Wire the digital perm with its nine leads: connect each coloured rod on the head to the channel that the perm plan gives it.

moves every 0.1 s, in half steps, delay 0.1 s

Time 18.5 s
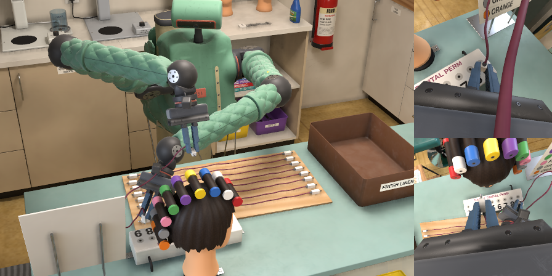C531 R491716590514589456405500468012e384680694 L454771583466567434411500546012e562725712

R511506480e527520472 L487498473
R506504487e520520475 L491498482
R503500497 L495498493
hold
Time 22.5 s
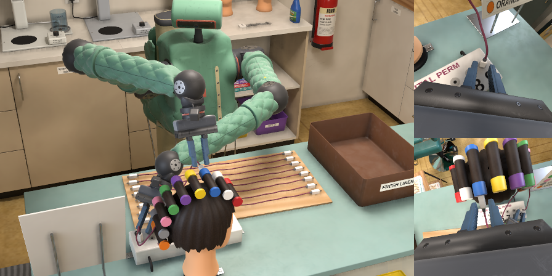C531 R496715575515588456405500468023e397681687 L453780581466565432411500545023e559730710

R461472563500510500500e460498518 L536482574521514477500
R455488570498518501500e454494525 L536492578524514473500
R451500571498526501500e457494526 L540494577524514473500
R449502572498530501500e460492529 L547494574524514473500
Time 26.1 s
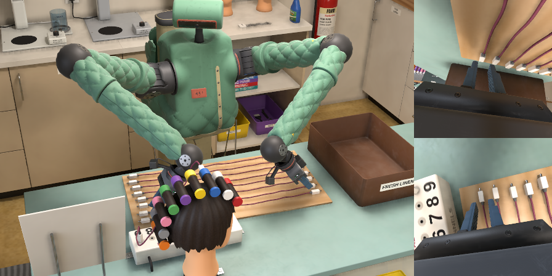C531 R457787615445582485474500597023e390686687 L589788652561577518473499596023e618697742

L501496504
L501498504
hold
hold
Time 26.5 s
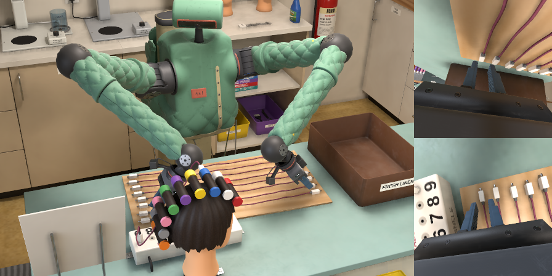C531 R457787615445582485474500596023e391686686 L589788652561577518472500596023e618697742

R490516496 L512514504
R477534492e504530479 L524530506e504526488
R475536493e500534478 L528536506
R479530496 L525528507
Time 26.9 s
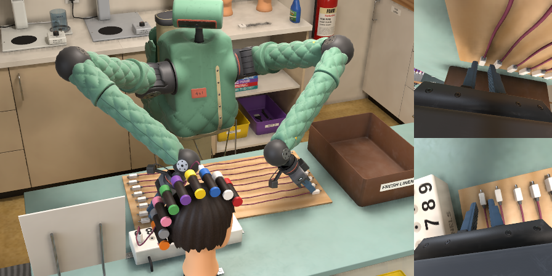C531 R454792614445582485474500596023e390688685 L592792652561577518472499596023e619699742

R484520498 L519518510
R489510500 L514510507
hold
L501500504
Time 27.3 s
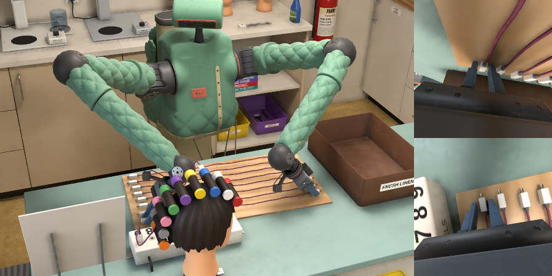C531 R451797613445582485474500596023e388691685 L596797653561577518473500596023e622701743

R499498503499500503477 L501500504500500500477
hold
R501500502500500500500
hold
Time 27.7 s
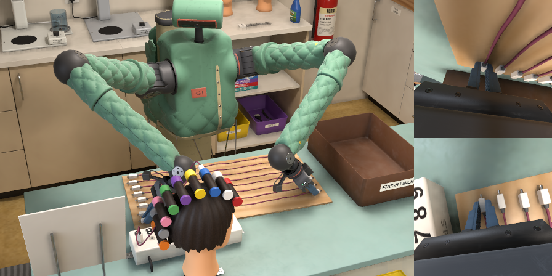C531 R450797613444582485474500596012e388690684 L596797653562577518473500596012e622701743

hold
L501500502500500500500
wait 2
R504484505 L491484499
R508466510 L477464496
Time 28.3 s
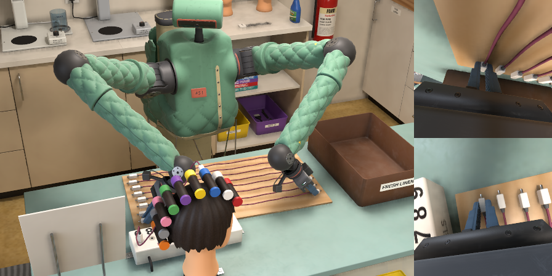C531 R450797613445582485474500596012e388691684 L595796653562577518473500596012e622701743

R510446524499496498500 L459442490e465486482
R508440540499490498500 L443434486e451484474
R500440554499480496500 L423438479e438492463
R496450560499472496500 L412454473e430504455
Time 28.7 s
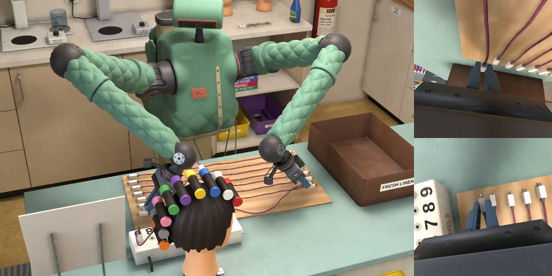C531 R452788617446582483470501595012e385686689 L587787650562577518473500596012e616696741

R492452559496470495500 L407470466497498503500e431516452
R490448556498468494500 L403484463491496510500e438524454
R488442546498468494500 L409488466485492517500e457526463
R486436536498468494500 L414486468479488523500e471526471
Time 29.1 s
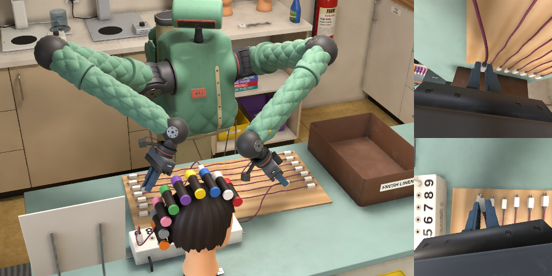C531 R450776631456584468447505584012e370684700 L564780642558580516470502595012e603696734

R484432524498468494500 L414486468476486527500e475524476
R481430512498468494500 L411488467477486529500e475528476
R479430502496468495500 L409486466477486529500e475528476
R478434494496468495500 L414486468478486526500e478528477
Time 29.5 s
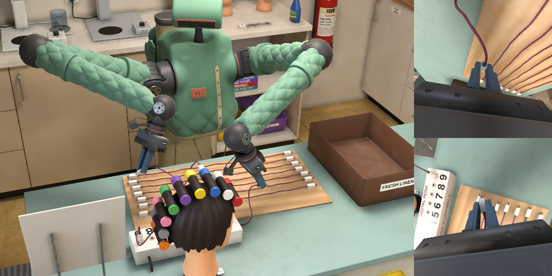C531 R447763634468585458430509571012e353687711 L547777636542591508460510591012e598698731

R483432483495468493500 L411486467476486527500e476526477
R490438474497470493500 L414488468476488527500e477524479
R496444463498468494500 L414488468477488529500e477524479
R502452456496468495500 L416486469477486529500e478526479
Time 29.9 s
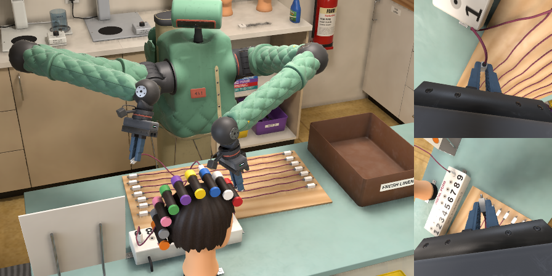C531 R442748630485585450414514550012e341695719 L525775627521598495448516584012e595701728

R509460447495468493500 L415486470476486527500e476528477
R512470445495468493500 L415488472476486527500e474526478
R516480444495468493500 L413490471476486527500e470524480
R518484443495468493500 L413488471476486527500e470524480
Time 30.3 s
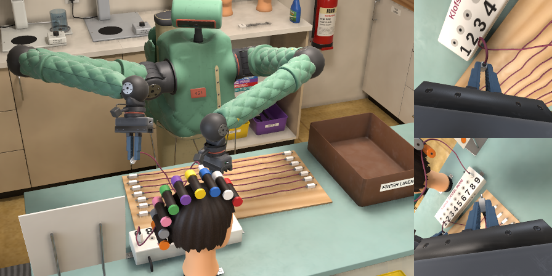C531 R444741618501584446406519527012e339700719 L506772620502598479435517574012e591703725

R521488440495468493500 L415486470476486527500e470526480
R522492442495468493500 L418488468476488527500e468526479
R524492443496468495500 L419490464477488529500e462530476
R521494446498470494500 L423492458476486527500e461532477
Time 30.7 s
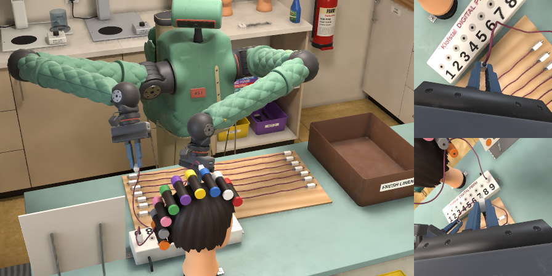C531 R448740604518582446403524503012e340702715 L487770613486592463425515565012e586706723

R521494451497472493500 L432494454477486524500e457536474
R517496452495474493500 L439496451479488523500e455538475
R517498457496478495500 L450496451479490523500e458536476
R518500458499478496500 L458498450480490521500
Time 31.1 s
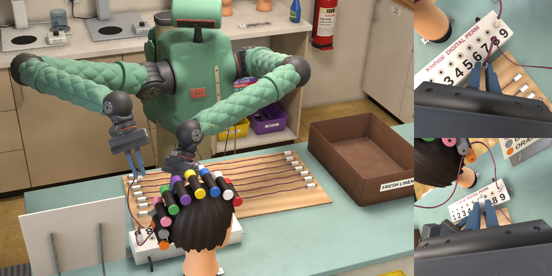C531 R452740592532580450405527483012e344704710 L472770602474582448417509555012e579710719

R518498460499480496500 L465498451481490518500
R519502462497484497500 L468500453483490517500
R520504464497492497500 L474500457485492517500
R520506464e539504463 L479500459486492514500e458538480
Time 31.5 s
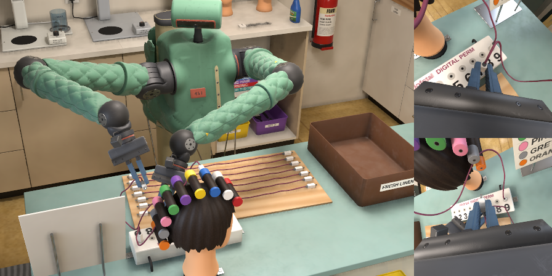C531 R456741583540579453409529470012e349704704 L464770591468571437412503548012e572714716

R520506468 L484500461489494511500e454536482
R517508474 L482498466494496507500
R511506480 L488500475
R508502488 L491498484498500501500
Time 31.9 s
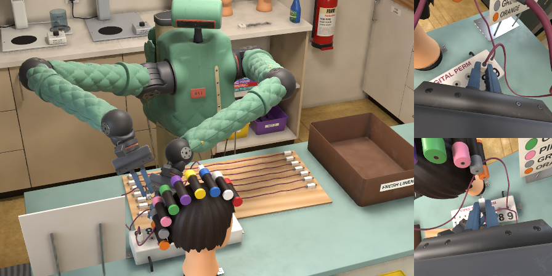C531 R459743576541578453409530470012e354703699 L460771582466565432410499545012e565719714

R506500498 L497496493
hold
hold
hold
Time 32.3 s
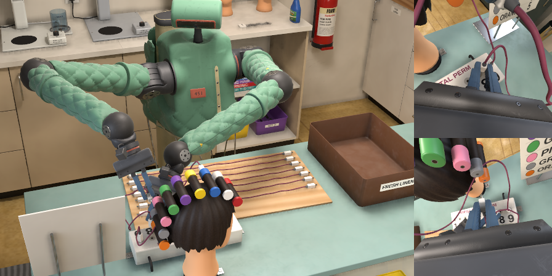C531 R460744574541578453409530470012e356703698 L459771580465565432411499545012e563721713

R506496487 L501512502
R511498470 L500526500
R516498464 L500532500
R513498469 L501526502
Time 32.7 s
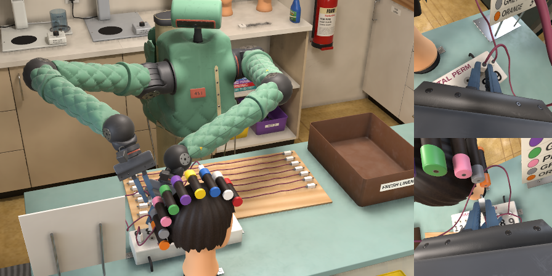C531 R462744570541578453409530470012e359702696 L459775580465565432411499545012e563723712

R509494475 L500522504e479528491
R510494481 L500516506e479526491
R507494486 L500512506
R506494489 L501512504
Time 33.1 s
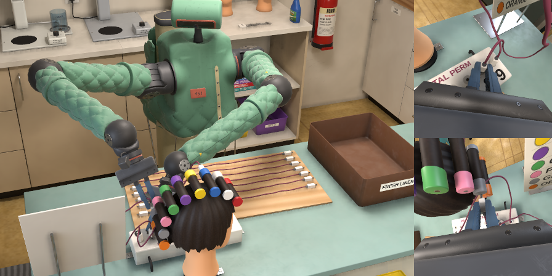C531 R464744564541578453409530470012e365701692 L459780580466564432411500545012e562724712

L499510503500500500500
R502496495
hold
hold
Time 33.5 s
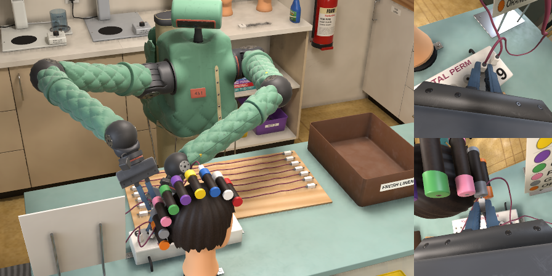C531 R464744563541579454409530470012e366701691 L459781580465564431411500545012e562725712

R505496491 L499512503
R507496484 L499518503
R507496484 L499518503
hold
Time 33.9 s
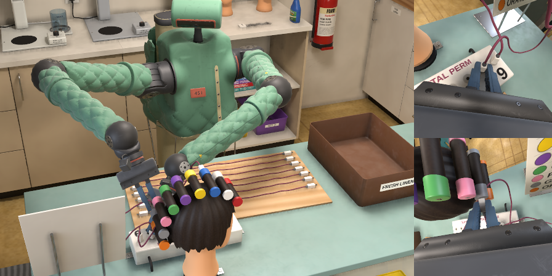C531 R464744561541579454409529470012e368701690 L459783580465564431411500545012e562726711

L499508503
hold
hold
hold
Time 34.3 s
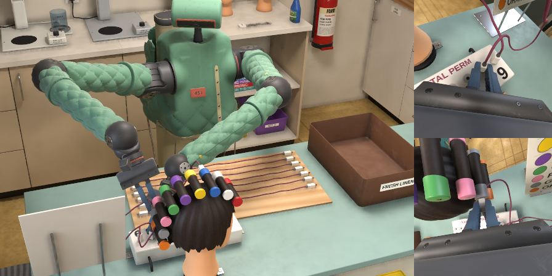C531 R464744561541579455409529470012e368701690 L459783580465563431411500545012e562727711

hold
R502496499 L499502503
R500496504 L499494503
hold
